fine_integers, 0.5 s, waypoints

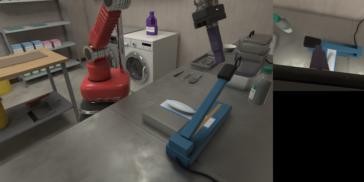R 567 544 230, 27 29 -92, 71 -70 -1, 0. Camera 1096 270 427, -87 -2 -50, 1 100 -5
56665,54351,22965,-27017,-11252,-5548,0

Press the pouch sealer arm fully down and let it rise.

58330,57021,22742,-26958,-11231,-5632,0
